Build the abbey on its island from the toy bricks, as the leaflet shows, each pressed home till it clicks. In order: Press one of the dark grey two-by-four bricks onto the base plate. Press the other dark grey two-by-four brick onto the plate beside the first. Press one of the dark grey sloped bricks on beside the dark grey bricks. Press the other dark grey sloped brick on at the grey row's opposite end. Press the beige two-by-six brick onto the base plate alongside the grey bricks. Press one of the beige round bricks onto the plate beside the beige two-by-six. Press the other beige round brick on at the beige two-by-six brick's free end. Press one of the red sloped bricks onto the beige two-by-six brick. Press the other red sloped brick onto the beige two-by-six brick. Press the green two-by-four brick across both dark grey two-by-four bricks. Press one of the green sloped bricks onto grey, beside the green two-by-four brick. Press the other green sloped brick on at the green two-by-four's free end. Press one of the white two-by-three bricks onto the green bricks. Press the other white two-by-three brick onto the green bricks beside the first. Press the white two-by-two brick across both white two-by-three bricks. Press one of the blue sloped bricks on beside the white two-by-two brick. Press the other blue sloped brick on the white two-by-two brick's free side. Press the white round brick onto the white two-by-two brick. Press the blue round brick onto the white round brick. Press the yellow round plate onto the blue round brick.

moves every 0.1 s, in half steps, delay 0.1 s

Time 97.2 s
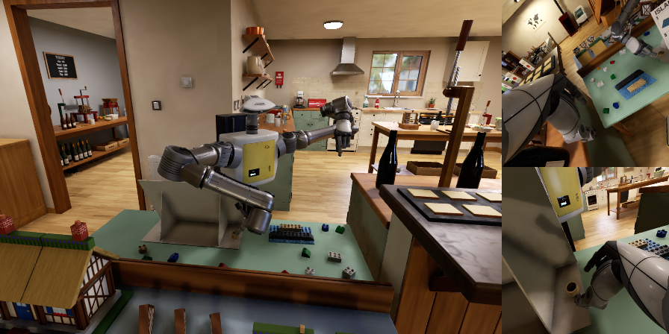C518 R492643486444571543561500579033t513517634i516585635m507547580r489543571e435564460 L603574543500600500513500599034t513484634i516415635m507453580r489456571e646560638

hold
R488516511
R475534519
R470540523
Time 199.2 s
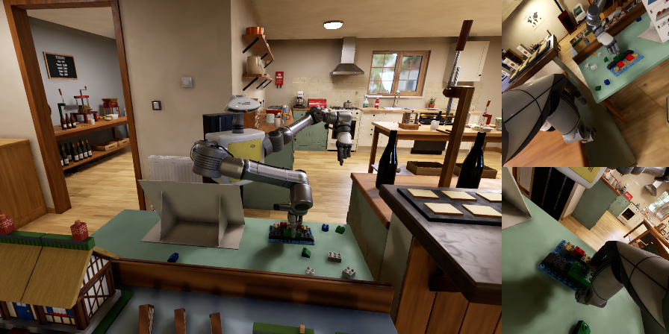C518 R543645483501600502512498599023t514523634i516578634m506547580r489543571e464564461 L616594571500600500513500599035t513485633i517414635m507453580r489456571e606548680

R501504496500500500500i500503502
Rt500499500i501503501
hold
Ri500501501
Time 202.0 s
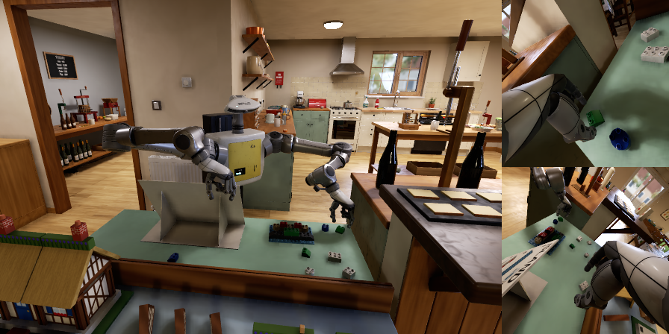C518 R473595460499600501599502486034t513516634i516586635m506547580r489543571e370551498 L602648506500600500423500563033t513483633i517415635m507453580r489456571e628591600

hold
hold
R503498504 L503498504
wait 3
L498508500500508498500t501497500i500503500
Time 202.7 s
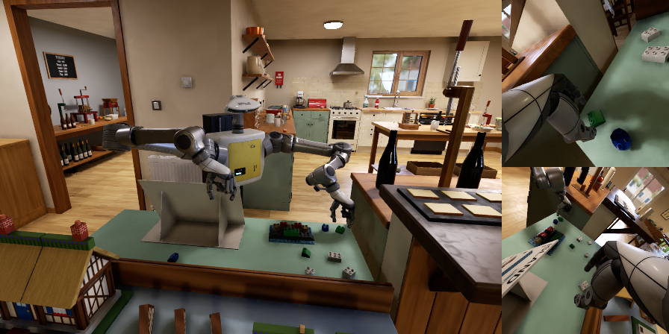C518 R474595460498600501599502486034t513516634i516586635m506547580r489543571e370550498 L603648506500600500423500563033t513483633i517415635m507453580r489456571e628591601

L498516500500518498500t501495500i500505500
L500524502500516500500t501496501
L501526504i500504500
L500520502t500498500i499504500
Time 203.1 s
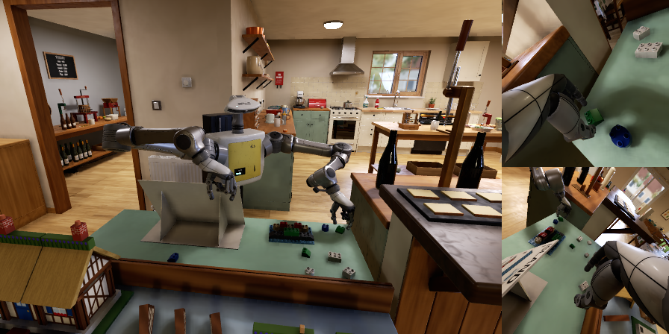C518 R474595460498600501599502486034t513516634i516586635m506547580r489543571e370550498 L603651506500600500428500570027t514479634i517419635m507453580r489456571e628592602

L500512502t501497500i500504500
Lt501496500i500504500
Lt501496500i500504500
Lt501496500i500504500
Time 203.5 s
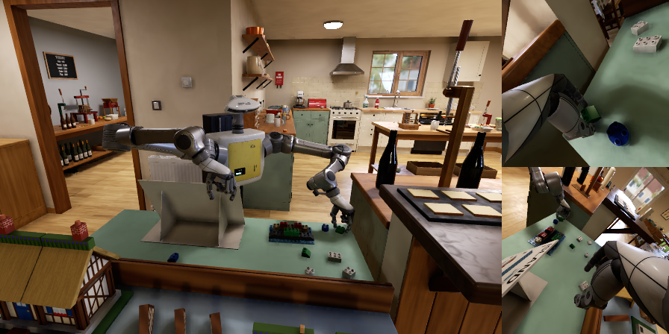C518 R474595460498600501599502486034t513516634i516586635m506547580r489543571e370550498 L603654506500600500429500570022t514476634i516423635m507453580r489456571e628594603

Lt501496500i500504500
Lt501496500i500504500
Lt500501500i499500500
Lt501485496i502515496m500500499r500500498
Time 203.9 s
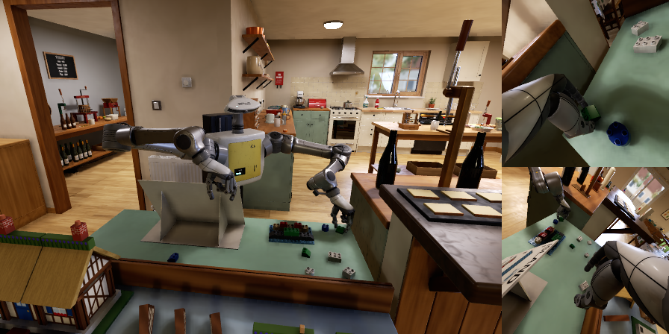C518 R474595460498600501599502486034t513516634i516586635m506547580r489543571e370550498 L603654506500600500429500570016t515473634i516427636m507453580r489456571e628594603

Lt503469489i505531488m500500496r500500497
L498496502t505458481i508541480r500500497
L498488502t505459482m500500496r500500497
L498474500t505458481i508540479m500500497r500500497
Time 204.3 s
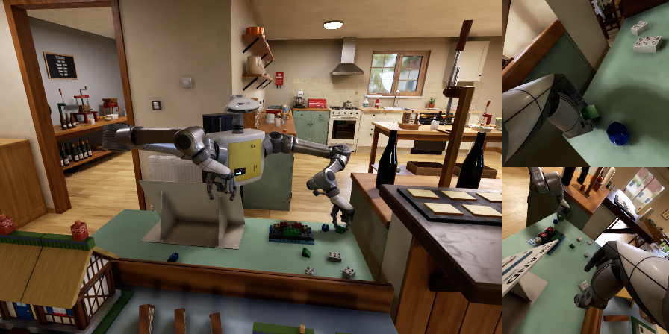C518 R474595460498600501599502486034t513516634i516586635m506547580r489543571e370550498 L603654506500600500429500570013t515470633i516429635m507453576r489456568e628594603

L496458501500504500500t505459481m500500497r500500497
L485444499500508500500t505459481i508541479m500500497r500499497e503462495
L455444491500516500500t505459481m500500497r500499497
L423454483500526500500t504459481m500500497r500499497
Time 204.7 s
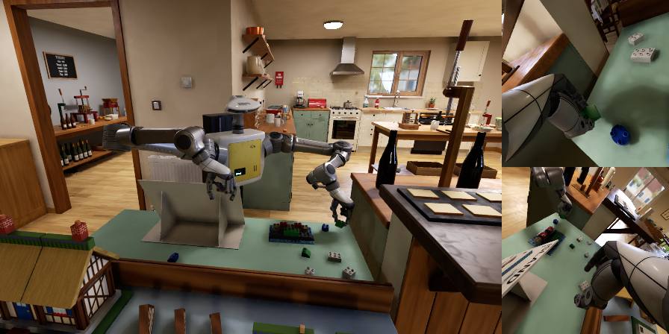C518 R474595460498600501599502486034t513516634i516586635m506547580r489543571e370550498 L600645506500600500432500573013t515470633i517429635m507453572r489456564e628589602

L397466479500538500500t504459482m500500497r500499497
L387474479500546500500t504459482m500499497e486492452
L383480478500552500500t504459481r500499498e483492448
L381484476500556502500t504459481r500499499e480492445
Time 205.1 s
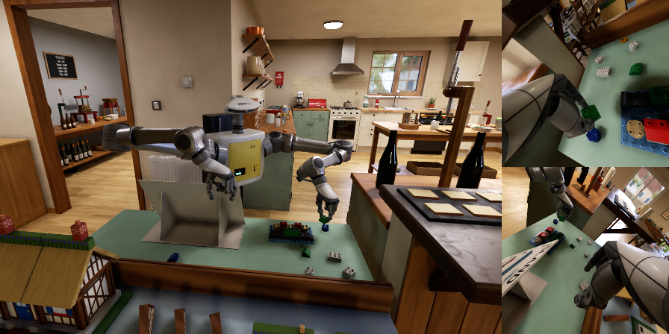C518 R474595460498600501599502486034t513516634i516586635m506547580r489543571e370550498 L579638501501600500455500590013t515470633i517429635m507452569r489455561e626586594

L381488476498558502500t504459481m500499499e478494445
L381488476498556502500t504459481
L383492476500550502500t504459481
L384498475500546502500t504459481
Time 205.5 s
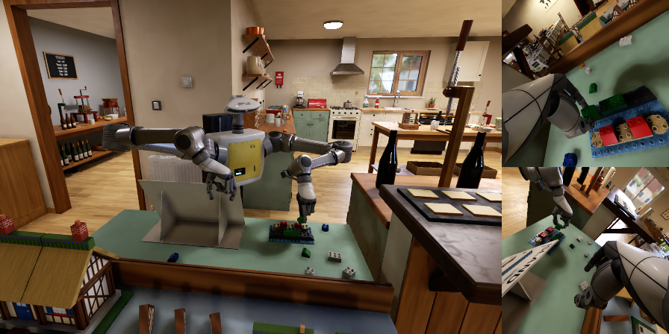C518 R474595460498600501599502486034t513516634i516586635m506547580r489543571e370550498 L553636496501600500495500600013t515470633i517429635m507451567r489454560e621584581

L395508479498536502500t504459481
L413518484498526502500t504459481
L445534491498514502500t504459481
L477542497t504459481e485534485
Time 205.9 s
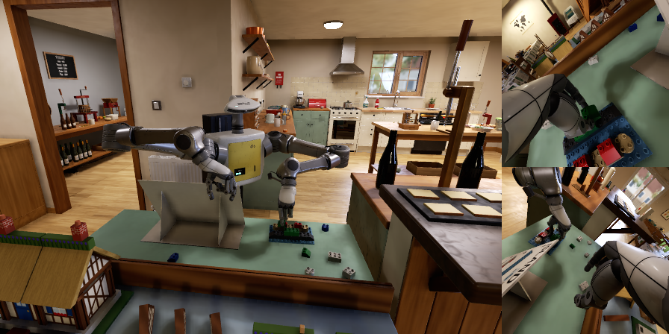C518 R474595460498600501599502486034t513516634i516586635m506547580r489543571e370550497 L532639491500600500519500598013t515470633i517429635m507451567r489454560e612586568

L494536501t504459482e496528499
L498524502t504459482e496520499
L500510502t504459481
Lt504459481
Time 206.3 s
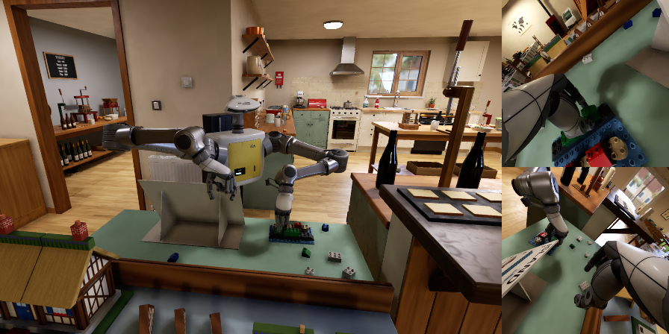C518 R474595460498600501599502486034t513516634i516586635m506547580r489543571e370550497 L531646491500600500519500598013t515470633i517429635m507451567r489454560e610592566

Lt504459482
Lt504459482
Lt504459482
L506500507500496498500t504459481
L512500510500492498500t504459482
L512502508t504459482
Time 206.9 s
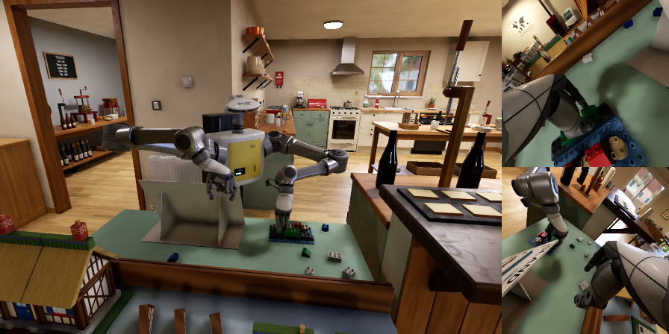C518 R474595460498600501599502486034t513516634i516586635m506547580r489543571e370550498 L531646491500600500518500598013t515470633i517429635m507451567r489454560e611593566

L509504502t504459482
L504504499t504459482
L502504498t504459482
L501502506500498500500t504459482
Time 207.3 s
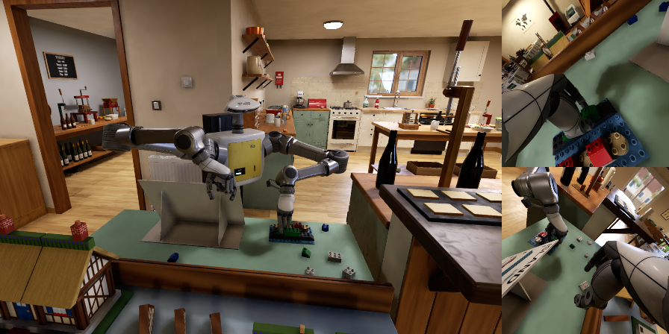C518 R474595460498600501599502486034t513516634i516586635m506547580r489543571e370550498 L533647492500600500516500599013t515470634i517429635m507451567r489454560e611593567

L502502512t504459482
L501502504500500500500t504460482
L499500496t504460482
L500500500t504459482
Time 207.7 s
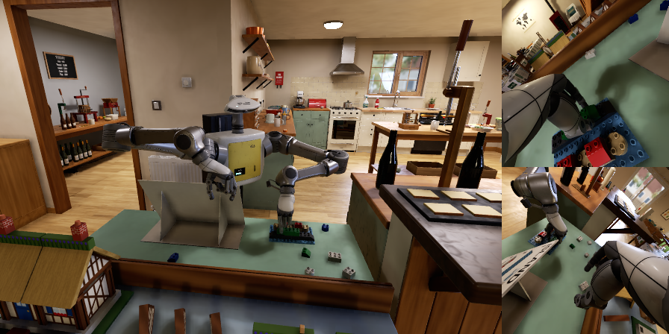C518 R474595460498600501599502486034t513516634i516586635m506547580r489543571e370550498 L533647492500600500515500599013t515470634i517429635m507451567r489454560e611594568

L499502506t504459482
L499508506t504460482
L499514504t504460482
L498518502t504460482
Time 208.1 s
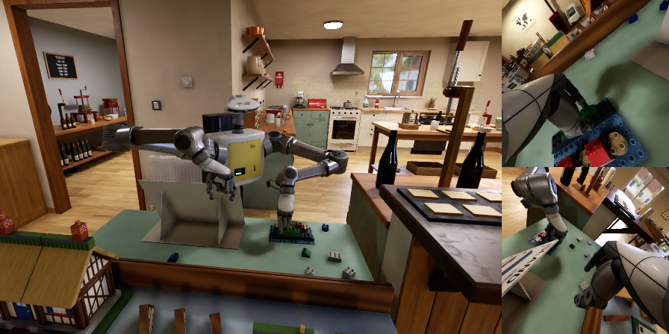C518 R474595460498600501599502486034t513516634i516586635m506547580r489543571e370550497 L533648492500600500515500599013t515469633i517429635m507451567r489454560e611594568

L498522502t504460482
Lt504459481
Lt505459481
Lt505459481i508541480
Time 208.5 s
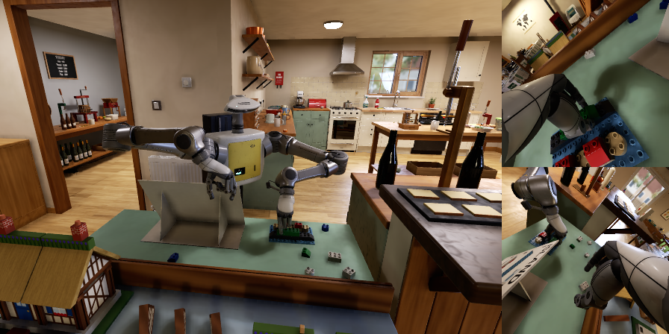C518 R474595460498600501599502486034t513516634i516586635m506547580r489543571e370550497 L533648492501600499515501599013t515470633i517429635m507451567r489454560e611595568

Lt505459481
Lt503468488i505532487
L501510504t501489497i502511497
L499504504t500501500i499500500
L498500502i499500500
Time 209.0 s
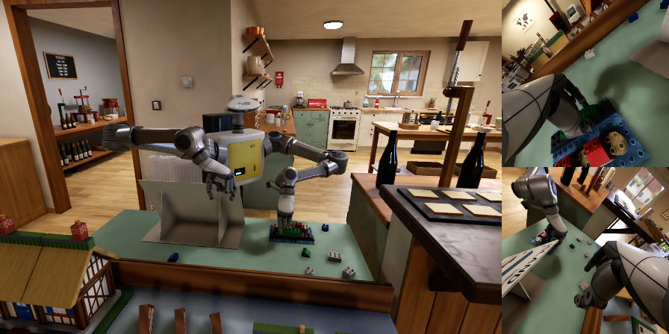C518 R474595460498600501599502486034t513516634i516586635m506547580r489543571e370550497 L533648492501600500515500599014t515470633i518428635m507451567r489454560e611595568

L498496502i499500500
L501490504t500500499i500499500
L501482504t500502500i500498500
L500468502t499507500i500493500m500501504r500501503
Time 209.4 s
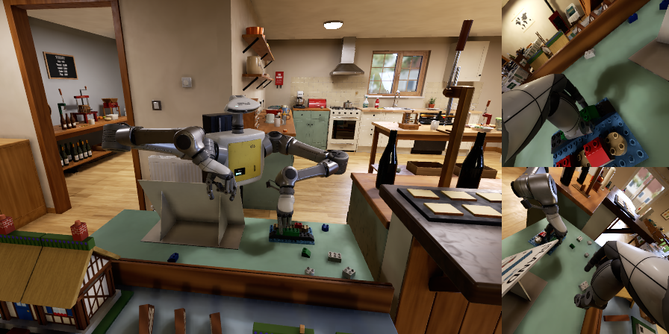C518 R474595460498600501599502486034t513516634i516586635m506547580r489543571e370550498 L533647492501600500515500599018t515472633i516426635m507451567r489454560e611595567

L504456497500502500500t498510501i500489500m500502507r500502506e504462497
L519454476500506500500t499509500m500502508r500503507e504454497
L539460451500512500500t499505500i500495500m500501508r500502507e504454499
L558478427500518500500i500499500e502468500
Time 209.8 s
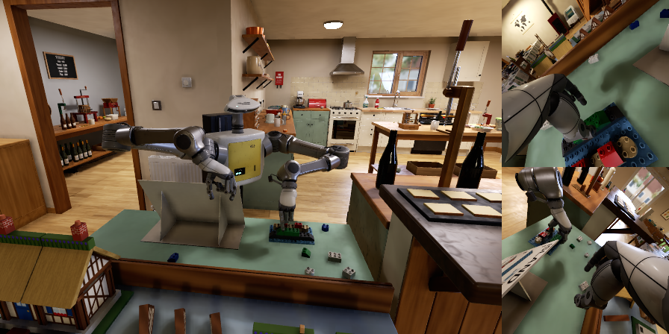C518 R474595460498600501599502486034t513516634i516586635m506547580r489543571e370550498 L536639488501600500518500598032t513482634i516415635m507453575r489456567e612588567

L567496412500522500500m500499504r500500503e494480491
Re502500498 L569512412498520500500e488490484
L560522424498516500500
L544534446498510500500r500500501
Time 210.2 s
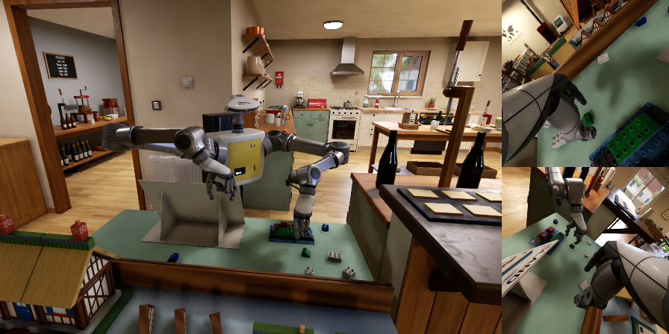C518 R474595460498600501599502486034t513516634i516586635m506547580r489543571e370550497 L549640470501600501532499595033t513483634i516415635m507453580r489457571e611582565

L528538468498506500500
L514538487
L505526497498500498500
L500512502
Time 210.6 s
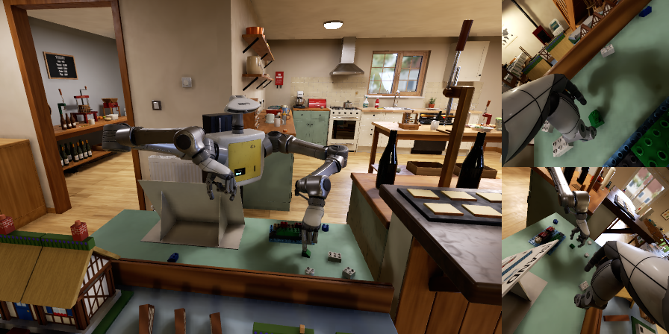C518 R474595460498600501599502486034t513516634i516586635m506547580r489543571e370550498 L554647464500600501536499593033t513483634i516415635m507453580r489457571e609585563

hold
hold
L500508502500498500500t500499500i500502500
R501498504 L500516502498498502500t501496500i500505500
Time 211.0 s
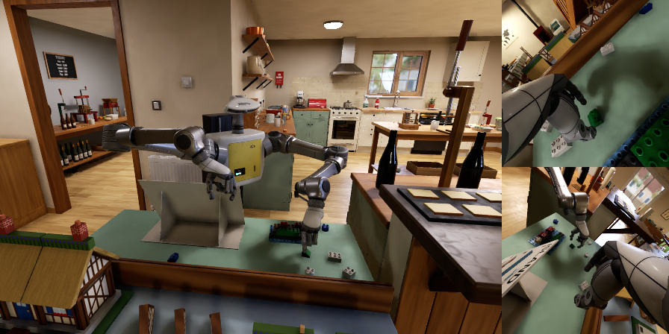C518 R474595460498600501599502486034t513516634i516586635m506547580r489543571e370550498 L554648463501600500536500593033t513483634i516415635m507453580r489457571e609587563

L500524502498498502500
L500524502i500505500
L500518502t501497500i500505500
L501510504i500505500
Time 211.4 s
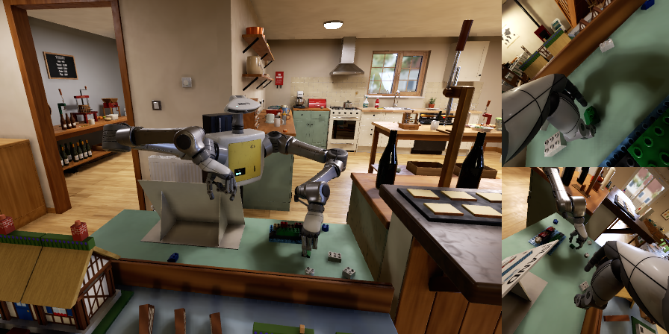C518 R474595460498600501599502486034t513516634i516586635m506547580r489543571e370550498 L554653463500600500535500594027t514480634i516421635m507453580r489457571e608591563

L501504504t501497500i500505500
Lt501497500i500505500
Lt501497501i500505500
Lt501497501i500505500
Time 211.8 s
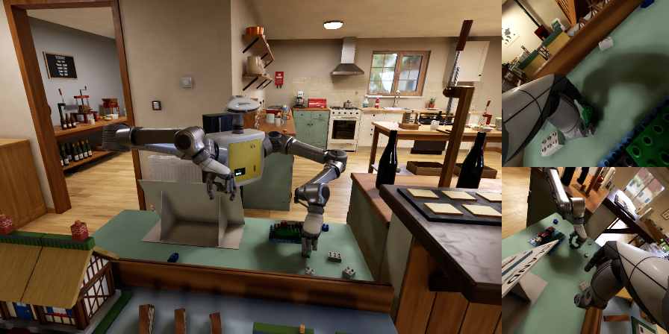C518 R474595460498600501599502486034t513516634i516586635m506547580r489543571e370550498 L554654463500600500535500594020t514476634i517427635m507453580r489457571e608592563

Lt501496500i500505500
Lt501498500i500501500
Lt501483496i502516495m500500499r500500498
Lt503468489i505531487m500500496r500500497
L500496502t505456481i508541478r500500497
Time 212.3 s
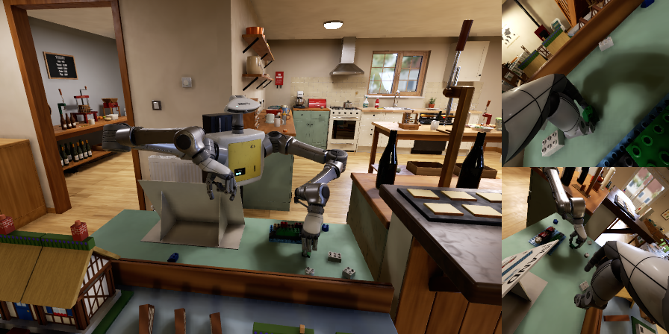C518 R474595460498600501599502486034t513516634i516586635m506547580r489543571e370550498 L554654463500600500535500594016t515474634i516430636m507453580r489457571e608592563

L500484502502498500500t505458481m500500497r500500497
L499470506t505458481i505542477m500500497r500500497
L500446520500492500500t505458482m500500497r500500497
L504428540500486500500t505459482m500500497r500499497e521458522
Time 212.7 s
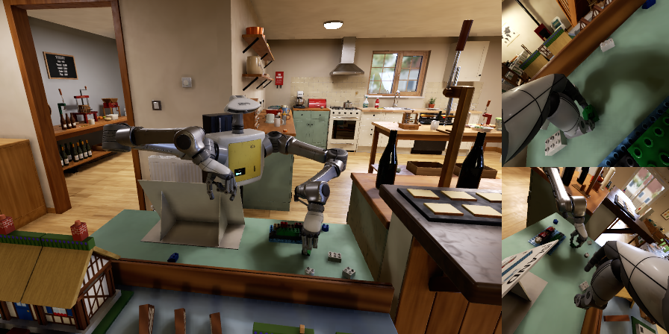C518 R474595460498600501599502486034t513516634i516586635m506547580r489543571e370550498 L554652464500600500534500594013t515471634i517430635m507452576r489457567e608590563

L507422570500480500500t505459481m500500497r500499497e536450546
L508432596500478500500t505459481m500500497r500499497e543464558
L509464600502480500500t505459481m500500497r500499497e539486559
L507494582502484500500t505459481m500500497e528500547
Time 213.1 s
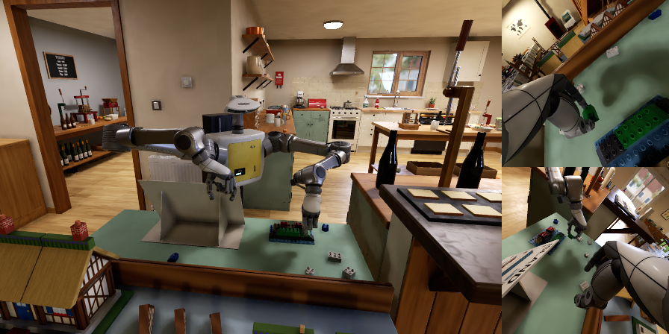C518 R474596460498600501599502486034t513516634i516586635m506547580r489543571e370551498 L556637477500600500521500598013t515471634i517430635m507452572r489456563e616582573

L503534553t505459482m500499497r500499498
L501554524502496500500t505460482r500498499
L500548508t505460482
L501532504t505459482
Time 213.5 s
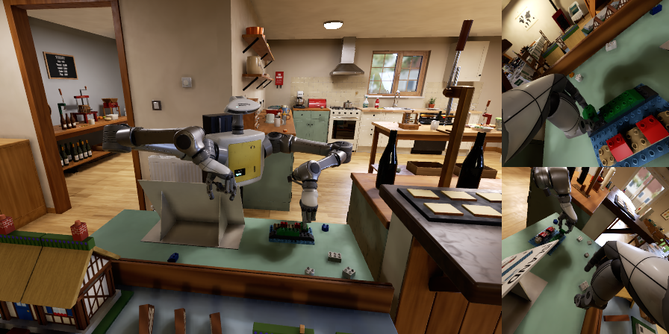C518 R474595460498600501599502486034t513516634i516586635m506547580r489543571e370551498 L557641488501600500513500599014t515471634i517430635m507452568r489454560e620586580

L500514502t505459482
L500504502t505459482
Lt504459482
Lt504459482
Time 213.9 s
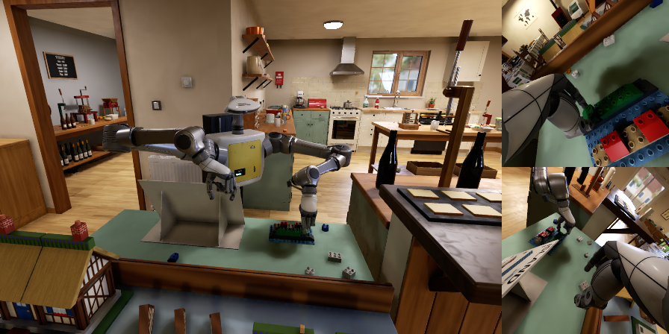C518 R474595460498600501599502486034t513516634i516586635m506547580r489543571e370551498 L557646489501600500513499599014t515471634i517430635m507451568r489453560e620589580

Lt504459482
L496500503t504459482
L493504504498498502500t504459482
L492506502t504459482
L496504501t504459482
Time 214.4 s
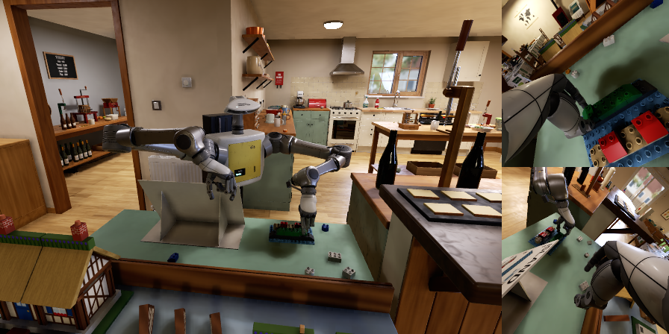C518 R474595460498600501599502486034t513516634i516586635m506547580r489543571e370551498 L556647489500600500512500599014t515471634i517430635m507451568r489453560e620590580

L497502507t504459482
L499502513t504459482
L501502506t504460482
L501502496t504460482
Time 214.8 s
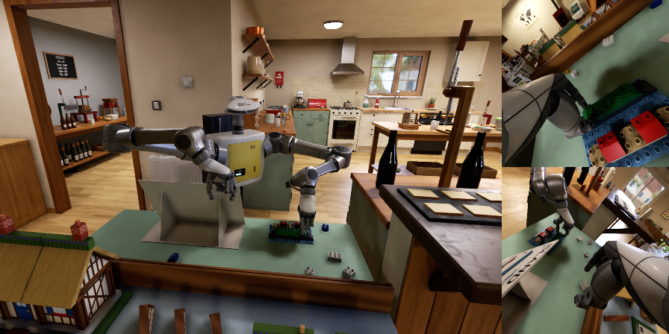C518 R474595460498600501599502486034t513516634i516586635m506547580r489543571e370551497 L555647490500600500512500599014t515471634i517430635m507451568r489453560e620591580

L500500498t504460482
L499500506t504459482
L502506508t504460482
L503514504t504460482
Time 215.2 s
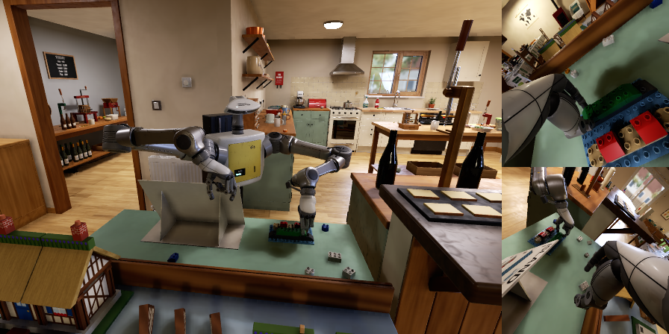C518 R474595460498600501599502486034t513516634i516586635m506547580r489543571e370551497 L555647489500600500512500599014t515470634i517430635m507451568r489453560e620591580

L502518502t504460482
L502520502t504460482
L502518502t504459482
Lt505458481i508542478
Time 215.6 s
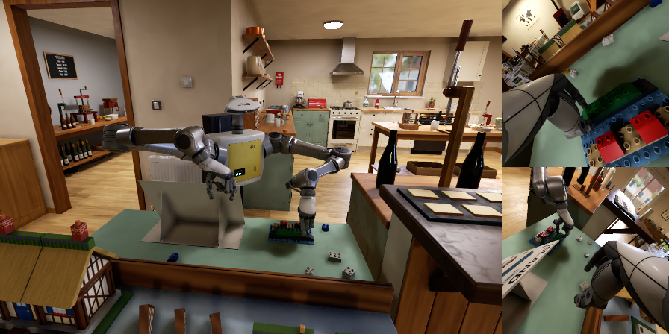C518 R474595461498600501599502486034t513516634i516586635m506547580r489543571e370551497 L555648489499600499512501599014t515471634i517430635m507451568r489453560e620592580

Lt505458481
Lt505458481
Lt504467488i506533486
L503510504t501488497i502512497
L503504504t500501500i500499500
L503500504
L503494504i500499500
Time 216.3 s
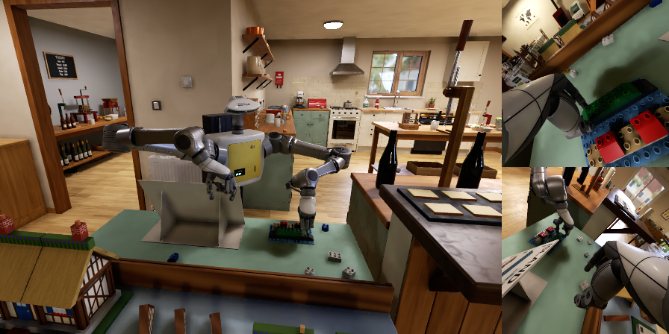C518 R474595460498600501599502486034t513516634i516586635m506547580r489543571e370551497 L555648489499600500512500599016t515472634i517429635m507451568r489453560e620592580

L500488502t500500499
L500482502t500502500i501498500
L500466502t499506500i500494500m500501504r500501503
L505454495t499508500i500489500m500501506r500503506
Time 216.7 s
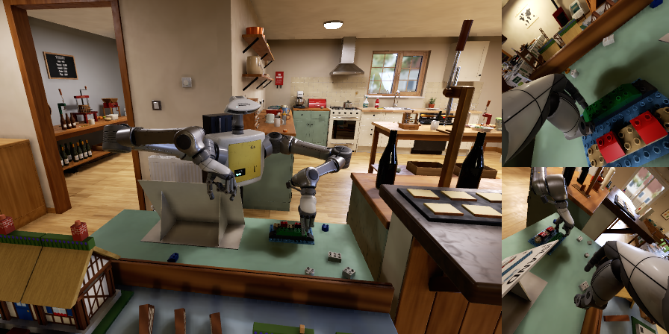C518 R474595460498600501599502486034t513516634i516586635m506547580r489543571e370551497 L556647489499600500512500599019t515474633i517427635m507451568r489453560e620591580

L524454470500504500500t498508500i499489500m500500506r500503507
Re502498498 L547462443500508500500i499494500m499500507r500502507e492456483
L565480419500514500500i500498500m499500506
L574496405498516500500m500501505r500500503
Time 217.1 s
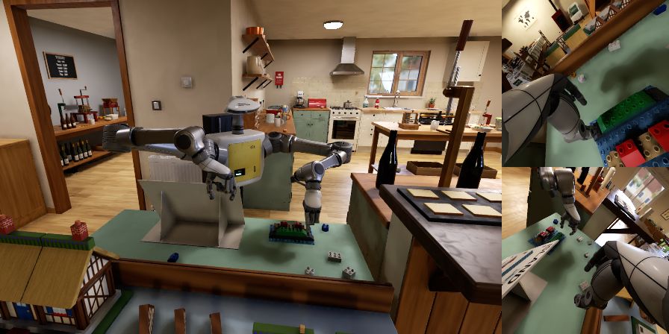C518 R474595460498600501599502486034t513516634i516586635m506547580r489543571e370551497 L561638483499600500515500599033t513483634i516416635m507452575r489456568e619583578

L576510404498514500500
L568520416498512498500m500500501r500500501
L552532438498508498500t500499500
L535540460498504498500
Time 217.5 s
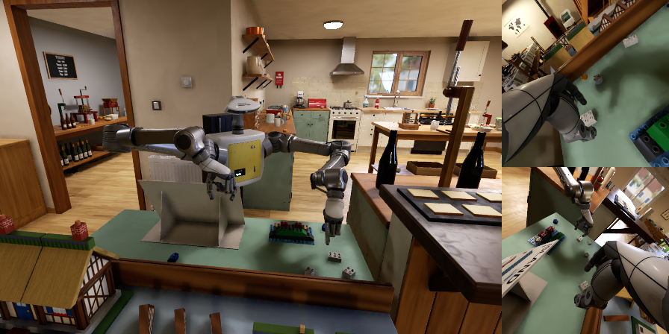C518 R474595460498600501599502486034t513516634i516586635m506547580r489543571e370551498 L576640463499600501526499597033t513484634i516416635m507453580r489457571e614581570

L516538480498502498500
L505528495
L501514504
hold
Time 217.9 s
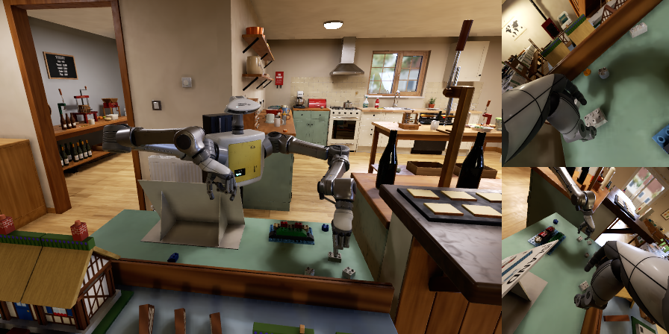C518 R474595460498600501599502486034t513516634i516586635m506547580r489543571e370551498 L580647457499600500528500596033t513483634i516416635m507453580r489457571e611586566

hold
hold
L500508502500498500500t501498500i500503500e497500495
Re504498497 L500516502t501496500i500505500
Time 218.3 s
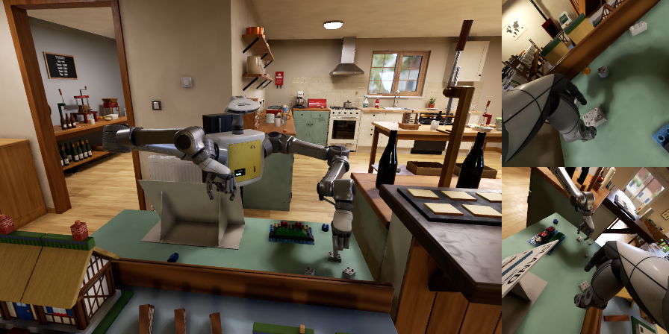C518 R474595460498600501599502486034t513516634i516586635m506547580r489543571e370551498 L580648457500600500528500596033t513483634i516416635m507453580r489457571e611587566

L502522502500498500500i500505500
L500522502t501497501i500505500
L501522504t501497501i500505500
L500512502t501497500i500505500
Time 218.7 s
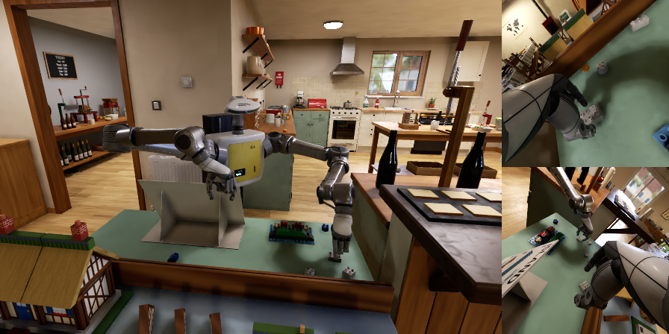C518 R474595460498600501599502486034t513516634i516586635m506547580r489543571e370551498 L580653457500600500526500596026t514479634i517421636m507453580r489457571e611588565

Lt501495500i500505500
Lt501495500i500505500
Lt501496500i500505500
Lt501495500i500505500
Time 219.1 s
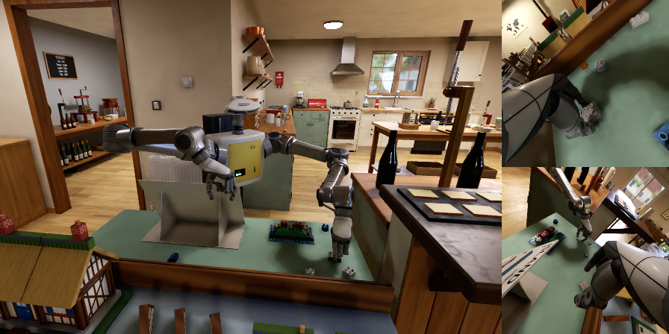C518 R474595460498600501599502486034t513516634i516586635m506547580r489543571e370551498 L580655457500600500527500596018t514474634i517427636m507453580r489457571e611589565

Lt500492498i500508498
Lt502476493i503523492m500500498r500500498
Lt504461484i506537482m500500496r500500497
Lt505457481i508541479r500500497
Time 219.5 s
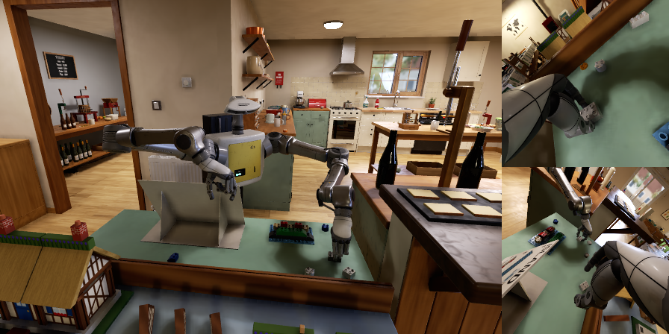C518 R474595460498600501599502486034t513516634i516586635m506547580r489543571e370551498 L580654457500600500527500596015t515472634i516429635m507453579r489457571e611589565

L498496502t505457480i508541478m500500497r500500497
L498486502t505457480m500500497r500500497
L495474507t505458481i508542478m500500497r500500497
L486456519500496500500t505459481m500500497r500499497
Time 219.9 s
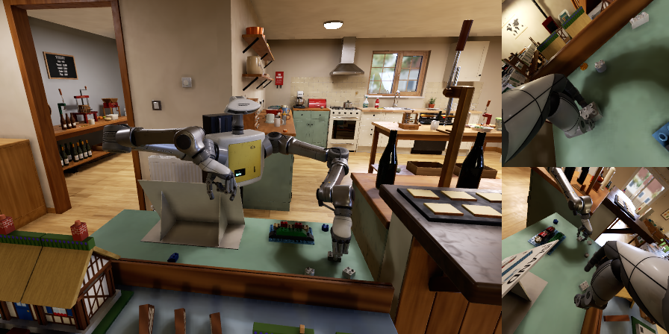C518 R474595460498600501599502486034t513516634i516586635m506547580r489543571e370551498 L580654457500600500527500596013t515470634i516429635m507453575r489457567e611589565

L471446537500494500500t505459481m500500497r500499497
L449442558500492500500t504459481m500500497r500499497
L432446576500490500500t504459481m500500497r500499497
L422452584500488500500t504459481m500499497
